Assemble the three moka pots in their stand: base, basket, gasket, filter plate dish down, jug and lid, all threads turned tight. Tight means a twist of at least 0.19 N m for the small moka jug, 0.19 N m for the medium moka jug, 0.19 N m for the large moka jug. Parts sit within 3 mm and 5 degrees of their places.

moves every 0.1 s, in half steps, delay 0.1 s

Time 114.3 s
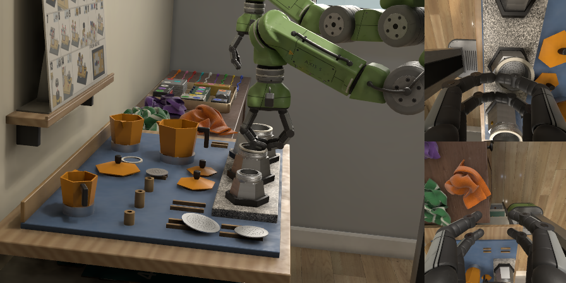C515 R537575751500600499599500489045t519470647i518531646m482530647r482470646e592537703 L540599614506600497401506512000t518508631i518493631m482494631r482506631e605555584

hold
Lt500499500i500502499m500502499r500498499
Lt500501500i500501500m500501500r500499500
Li500499500m500499500r500501500
Lt500502500i500498500m500498500r500502500
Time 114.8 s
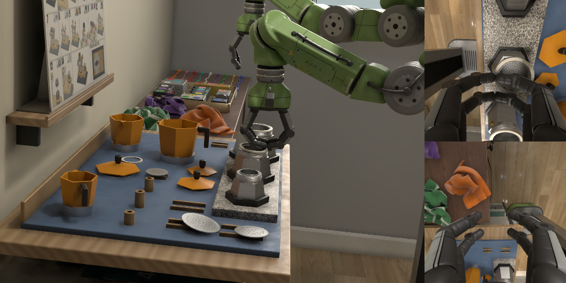C515 R537575751500600499599500489045t519470647i518531646m482530647r482470646e592537703 L540599614505600497401506512000t518508630i518493631m482493631r482506631e605555584

Lt500503500i500497500m500498499r500502499
Lt500504501i500496500m500497500r500503500
Lt500509502i500493500m500493500r500508500
Lt500509502m500494500r500507500
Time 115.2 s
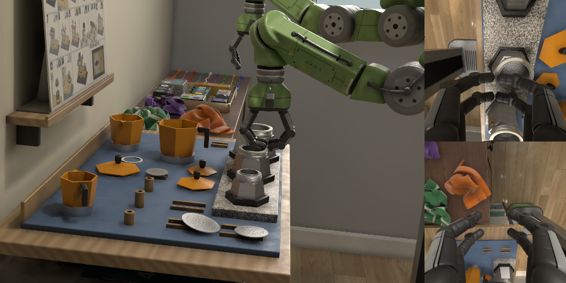C515 R537575751500600499599500489045t519470647i518531646m482530647r482470646e592537703 L541599614506600497401506512004t518510629i518490631m482491631r482509631e605555584

Lt500508501
Lt500499500
hold
hold
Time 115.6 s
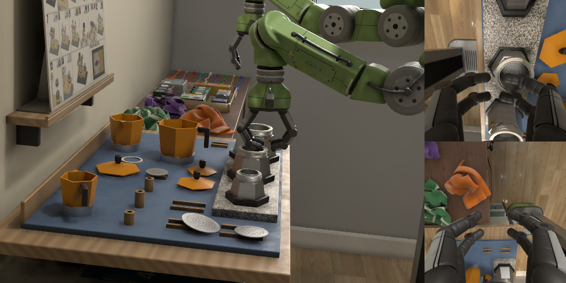C515 R537575751500600499599500489045t519470647i518531646m482530647r482470646e592537703 L540600614506600497401506512018t518518631i518485631m482485631r482515631e605555584

L494478503500504500500m500499500
L479458507502508500500
L444454521504518500500t500501500
L411462533504528500500
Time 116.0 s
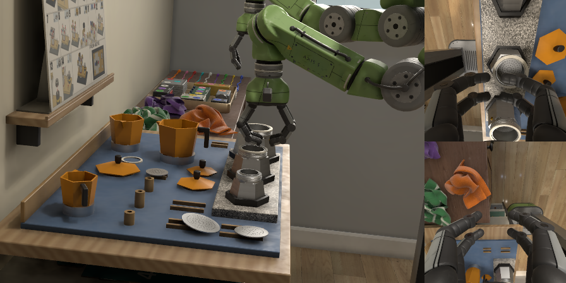C515 R538575751500600499599500489045t519470647i518531646m482530647r482470646e592537703 L539595615506600497401506514015t518515631i518485631m482485631r482515631e602552585

L390466541506536499500
L384470542508538499500
Re500502500 L380478544508540501500e388462543
L380488544508540503500
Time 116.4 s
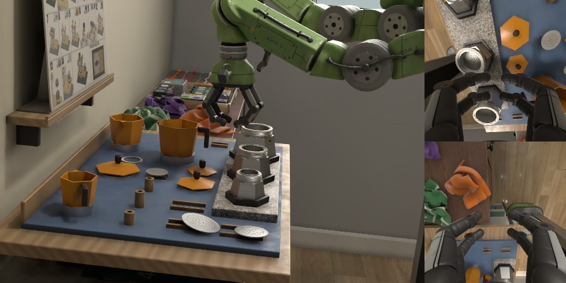C515 R537575751500600500599500489045t519470647i518531646m482530647r482470646e592537703 L518589623507600500407507537016t518516631i518484631m482484631r482515631e582545594

L382500544508540503500
L382512544508540503500
L382530542509538505500
L390546539509536505500
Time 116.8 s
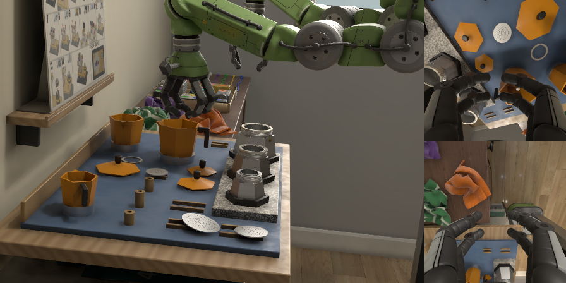C515 R537575751500600500599500489045t519470647i518531646m482530647r482470646e592537703 L493589633509600502422505562016t518516631i518484631m482484631r482515631e558538603

L411568533507530505500
L436584524507522505500
L465588514505512505500
L485576506
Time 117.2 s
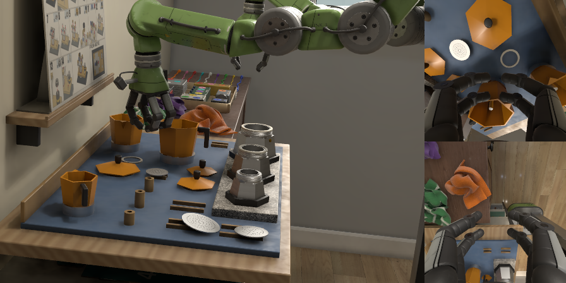C515 R537575751500600500599500489045t519470647i518531646m482530647r482470646e592537703 L474602640509599504437503578016t518516631i518484631m482484631r482515631e541534609

L498556500502502504500
L502538498
L502520498
L502508498
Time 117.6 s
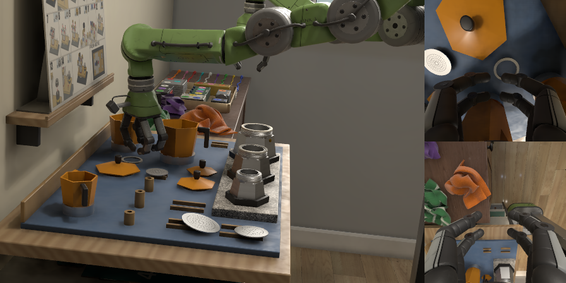C515 R537575751500600499599500489045t519470647i518531646m482530647r482470646e592537703 L472614641508600505439501579016t518516631i518484631m482484631r482515631e537535610

hold
hold
hold
L504500498
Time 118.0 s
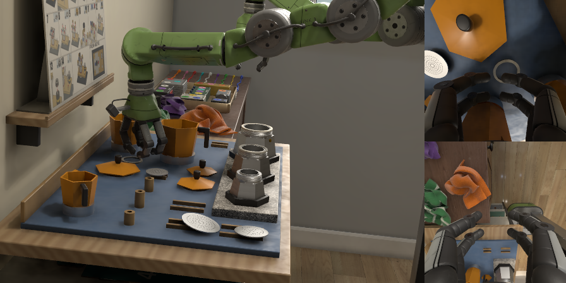C515 R537575751500600499599500489045t519470647i518531646m482530647r482470646e592537703 L472615641507600505439500579016t518516631i518484631m482484631r482515631e538535610

hold
L504510498
L506520497e498510500
L508522497
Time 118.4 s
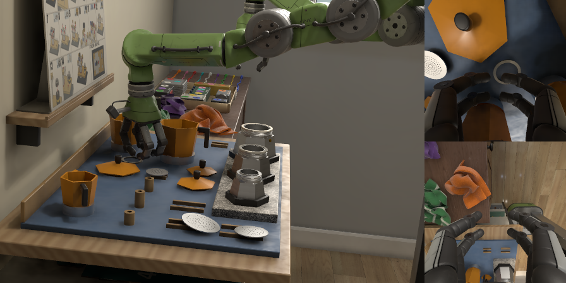C515 R537575751500600499599500489045t519470647i518531646m482530647r482470646e592537703 L472617641508600505439500579016t518516631i518484631m482484631r482515631e537536610

L506516497
L502506498
hold
hold
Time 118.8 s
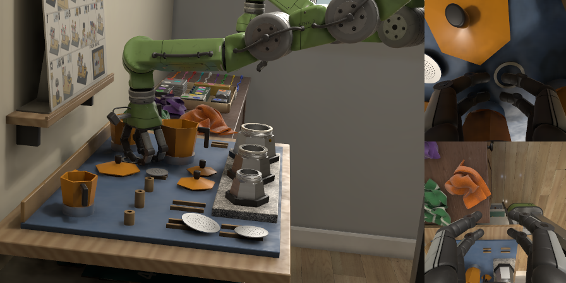C515 R537575751500600499599500489045t519470647i518531646m482530647r482470646e592537703 L472620641507600505439500579016t518516631i518484631m482484631r482515631e537537610

hold
Lt500497500i500503500m500503500r500496500
Lt500495500i500505500m500505500r500494500
Lt500495500i500505500m500505500
Lt500496500i500505500m500506499r500494499
Lt500497500i500505500m500506499r500494499
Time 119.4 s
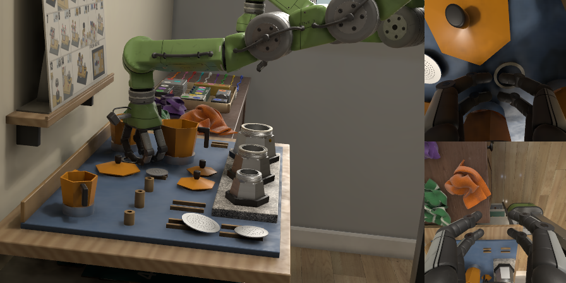C515 R537575751500600499599500489045t519470647i518531646m482530647r482470646e592537703 L472620641507600505439500579008t518512631i518488631m482488631r482511631e537537610

Lt500497500i500505500m500505500r500495500
Lt500496500i500505500m500504500
Lt500496500i500504500
Lt500500499i500501499r500498498
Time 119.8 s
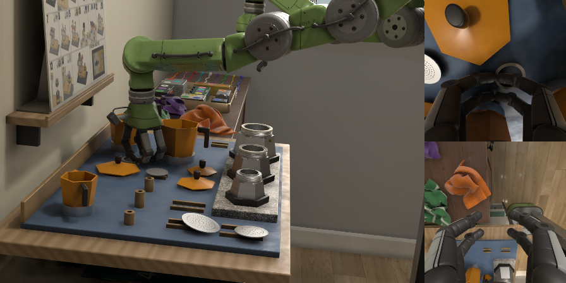C515 R537575751500600499599500489045t519470647i518531646m482530647r482470646e592537703 L472620641507600505439500579000t518509631i518493631m482493631r482506632e537537610

Lt500500499i500503498m500503498r500496498
hold
Lt500498500i500503499m500504498r500495498
Lt500498499
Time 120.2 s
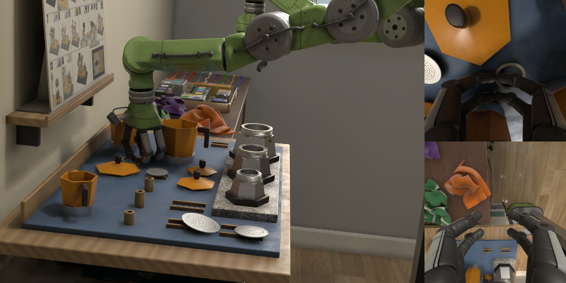C515 R537575751500600499599500489045t519470647i518531646m482530647r482470646e592537703 L472620641507600505439500579000t518509630i518493630m482493631r482506631e537537610

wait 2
L502476496
L502448496
L503412494
L513392492
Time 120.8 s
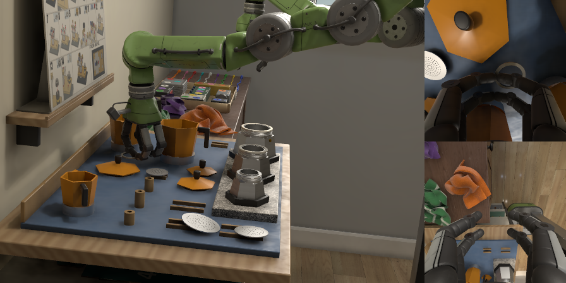C515 R537575751500600499599500489045t519470647i518531646m482530647r482470646e592537703 L472615641507600505439500579000t518509630i518493631m482493631r482506631e539537610

L535384492
L564394492
L594420491
L614450491
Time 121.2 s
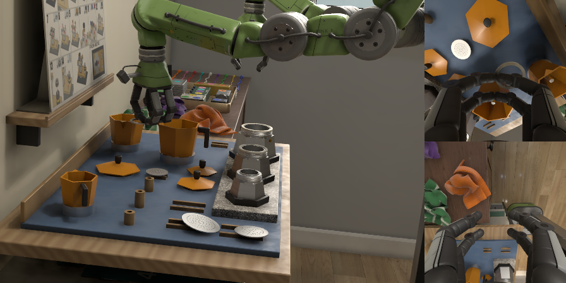C515 R537575751500600499599500489045t519470647i518531646m482530647r482470646e592537703 L478593639506600506439499579000t518509631i518493631m482493631r482506631e547537607

L628478489
L632496488
L627510487
L619514488
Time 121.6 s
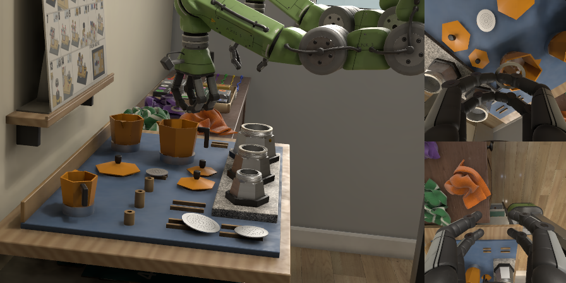C515 R538575751500600499599500489045t519470647i518531646m482530647r482470646e592537703 L503587638506600506439499579000t518509631i518493631m482493631r482506631e568542602

L602514490
L582512492e563508474
L560510493e546504480
L542506495e531502486
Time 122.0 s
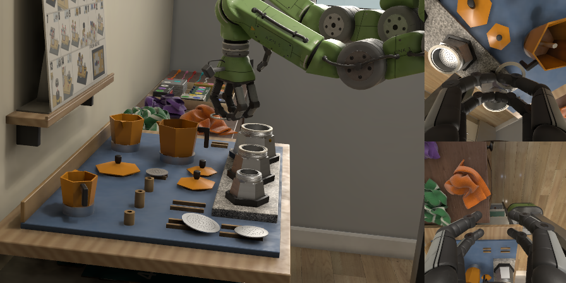C515 R538575751500600499599500489045t519470647i518531646m482530647r482470646e592537703 L524589636506600506439499579000t518509631i518493631m482493631r482506631e585546595

L522504497e513502494
Le504500498
L502500498
hold
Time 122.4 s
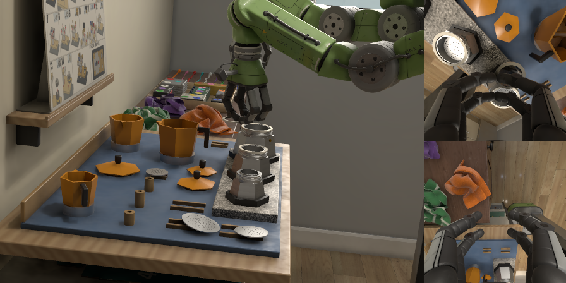C515 R537575751500600499599500489045t519470647i518531646m482530647r482470646e592537703 L529590635507600506439500579000t518509631i518493631m482493631r482506631e589547593

hold
B500507500
B500518500
B500532499
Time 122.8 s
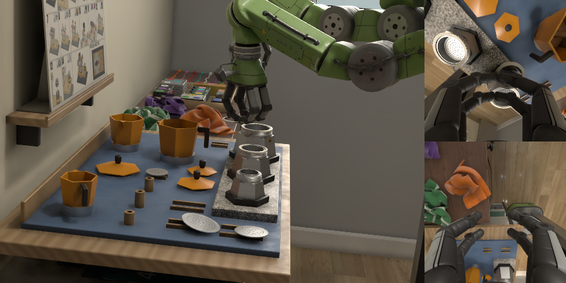C515 R537575751500600499599500489045t519470647i518531646m482530647r482470646e592537702 L529590635507600505439500579000t518509631i518493631m482493631r482506631e589546593

B500544499
B500554500
B500560500
B500564500
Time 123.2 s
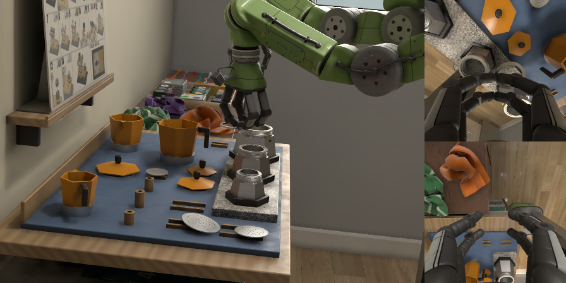C515 R536575734500600499599500489045t519470647i518531646m482530647r482470646e590537685 L527590618507600505439500579000t518509631i518493631m482493631r482506631e587546576

B501564499
B501560499
B500555499
B500546500
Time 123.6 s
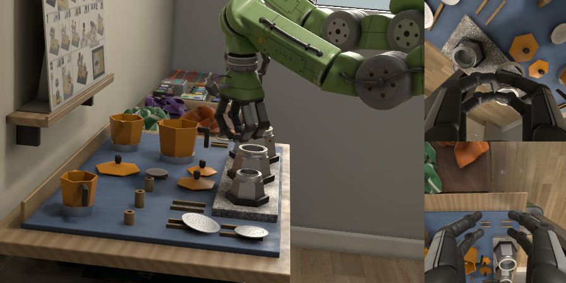C515 R532575708500600500599500489045t519470647i518531646m482530647r482470646e587537660 L524590592507600506439500579000t518509630i518493631m482493631r482506631e583546550

B500536500
B500523500
hold
hold
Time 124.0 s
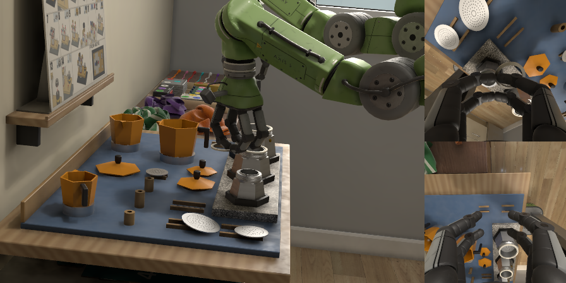C515 R530574691500600500599500489045t519470647i518531646m482530647r482470646e585537644 L522590575507600506439500579000t518509631i518493631m482493631r482506631e581546534

hold
L525506505 B500501500
L550516496
L566526492500500500500
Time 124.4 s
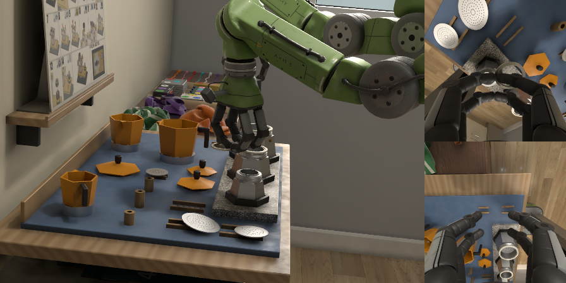C515 R530576694500600499599500489045t519470647i518531646m482530647r482470646e585537644 L523590577507600505439500579000t518509631i518493631m482493631r482506631e583547534

L564530492
L542530499
L519528504
L505518505
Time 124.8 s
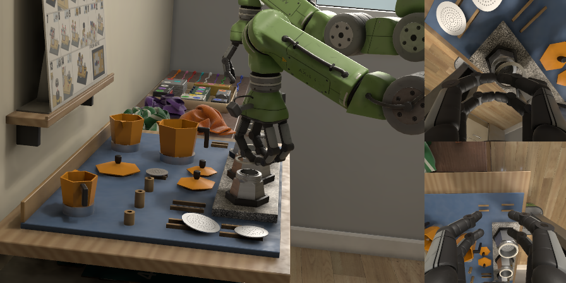C515 R531575691500600500599500489045t519470647i518531646m482530647r482470646e585537643 L535596576507600505439500579000t518509630i518493631m482493631r482506631e591551528

L502508504
L502502498
L501500496500500502500
hold
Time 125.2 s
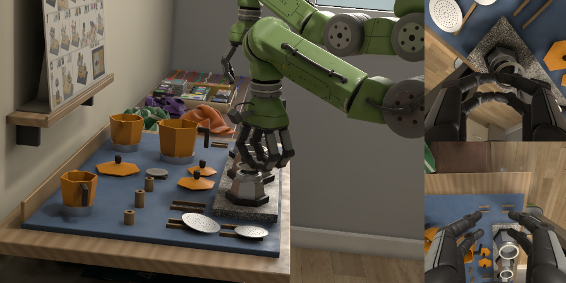C515 R530575692500600499599500489045t519470647i518531646m482530647r482470646e585537643 L535599577507600505439501579000t518509630i518493631m482493631r482506631e591553528

hold
hold
hold
L501500494
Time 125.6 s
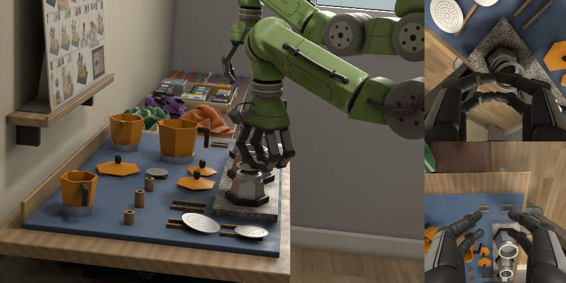C515 R531575692500600500599500489045t519470647i518531646m482530647r482470646e585537643 L535599576507600505439500579000t518509630i518493631m482493631r482506631e591553528

L503500488
L504500485
L504502485
L503506492
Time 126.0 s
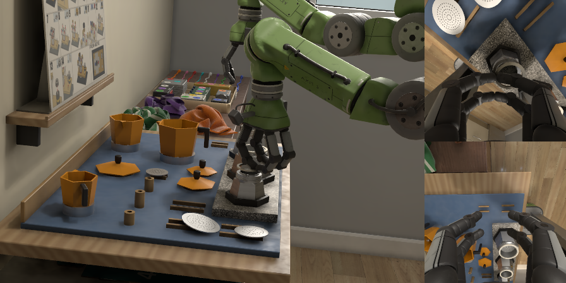C515 R530575692500600499599500489045t519470647i518531646m482530647r482470646e585537643 L536599575507600505439500579000t518509630i518493631m482493631r482506631e592553527

L501510496
L500508500
hold
R502498498
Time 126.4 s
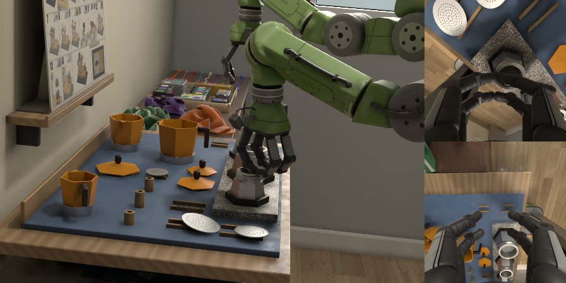C515 R530575692500600499599500489045t519470647i518531646m482530647r482470646e585537643 L536601574507600505439500579000t518509631i518493631m482493631r482506631e593553527

hold
Lt500499499m500503498r500497498
Lt500499500i500501500m500501500r500499500
Lt500501500i500499500m500499500r500501500
Li500498500m500499500r500501500
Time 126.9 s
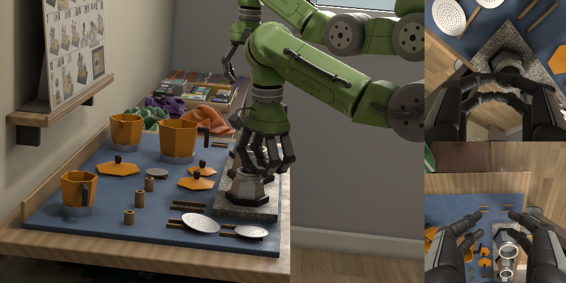C515 R530575692500600499599500489045t519470647i518531646m482530647r482470646e585537643 L536601574507600505439500579000t518509631i518493631m482493631r482506632e593553527

Lt500503500i500497500m500497500r500502500
Lt500507500i500492500m500493499r500509499
Lr500508499
Lt500504500i500495500
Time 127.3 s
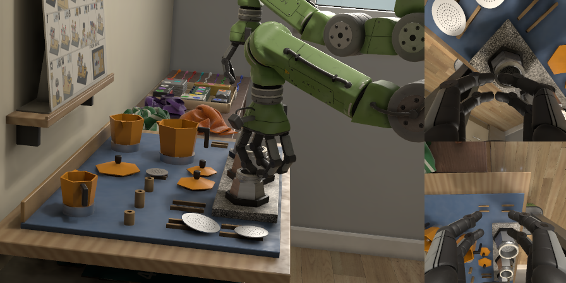C515 R530575692500600499599500489045t519470647i518531646m482530647r482470646e585537643 L535601574507600505439500579006t518512631i518490631m482490631r482509632e593553527

Lt500499500
Lt500499500
hold
hold
L501480492500496500500t500505500i500495500m500495500r500505500
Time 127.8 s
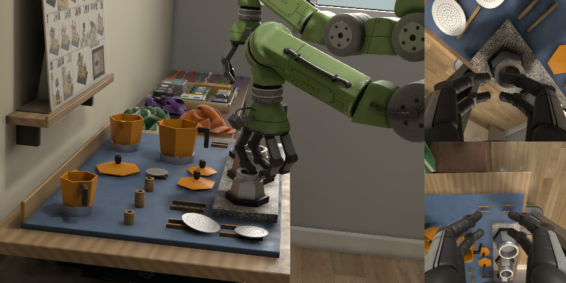C515 R530575692500600499599500489045t519470647i518531646m482530647r482470646e585537643 L535601574507600505439500579014t518515631i518485631m482485631r482515631e593553527

L498464480498488500500t500511501i500490500m500489500r500511500
L490466449492466503500t500515500i500485500m500484500r500515500
L486484417488446503500t500515504i500484504m500484504r500515504
L483512397487434506500i500489503r500511503
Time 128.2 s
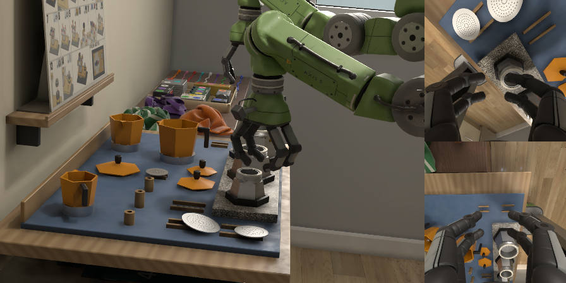C515 R530575692500600499599500489045t519470647i518531646m482530647r482470646e585537643 L534595567505600503427502568038t518528631i518474631m482473631r482527631e594551526

L483536395485432506500
L485556407487438508500t500501500
L486562421489446507500
L491560441493460507500
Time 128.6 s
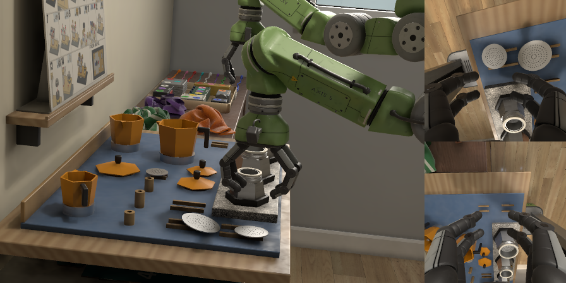C515 R530575692500600499599500489045t519470647i518531646m482530647r482470646e585537643 L530603547501600496404502529053t518535634i518466634m482465635r482535634e600555524

L495552458495472505500
L497540476496486502500
L501528490
L501514496
